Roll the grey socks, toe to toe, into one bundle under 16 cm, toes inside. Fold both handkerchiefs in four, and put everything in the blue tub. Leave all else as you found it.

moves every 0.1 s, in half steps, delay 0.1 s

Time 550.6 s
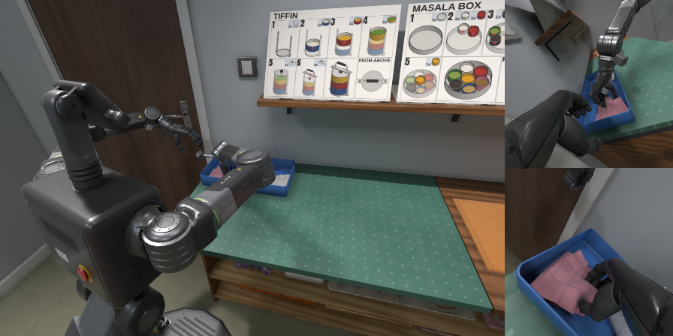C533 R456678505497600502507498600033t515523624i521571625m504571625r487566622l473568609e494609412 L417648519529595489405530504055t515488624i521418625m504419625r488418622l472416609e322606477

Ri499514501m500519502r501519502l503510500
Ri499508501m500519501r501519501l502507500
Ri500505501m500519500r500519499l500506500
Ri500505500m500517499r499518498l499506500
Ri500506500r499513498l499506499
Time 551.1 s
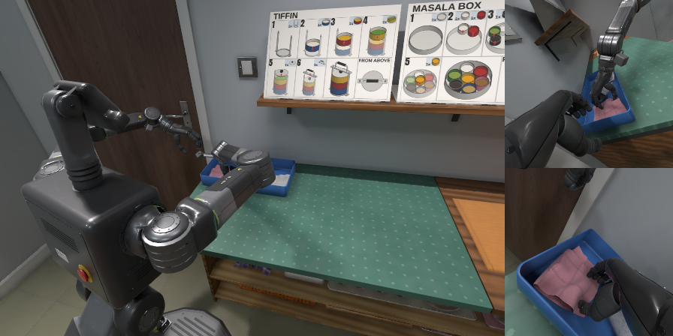C533 R456678505497600502507498600055t515522624i520589627m504595626r488593623l475582610e494609412 L417648519529595489405530504055t515488624i521418625m504419625r488418622l472416609e322606477

Ri500506499r499508499l499506499
Rl498506498
Ri501505499l499505499
Rl499505499
Rl500502499
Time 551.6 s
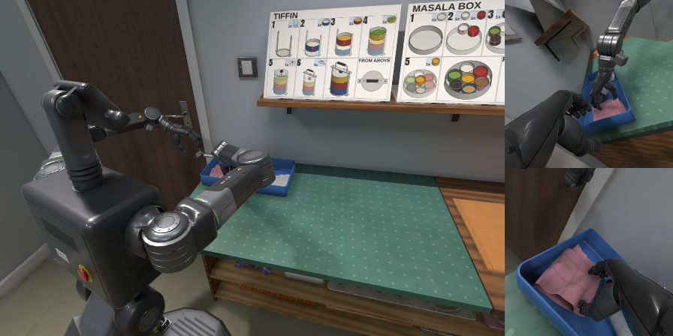C533 R456678505497600502507498600064t515522624i521598626m504606625r487607622l473592608e494609412 L417648519529595489405530504055t515488624i521418625m504419625r488418622l472416609e322606477

Ri500502500l500501500
R501502497499500498500
R501502497497500499500i500502500
R501502497496500501500i500504499
Ri500505499
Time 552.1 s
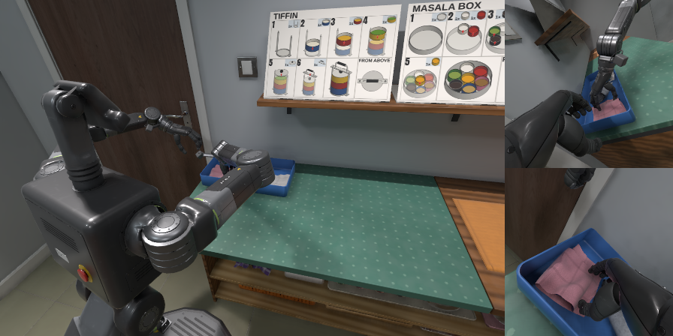C533 R456678505497600501507499600066t515523624i521601626m504606625r487607622l473594607e493609412 L417648519529595489405530504055t515488624i521418625m504419625r488418622l472416609e322606477

hold
hold
hold
Ri501510496m500510499r500507498
Rm500513497
Ri501511495m500513497
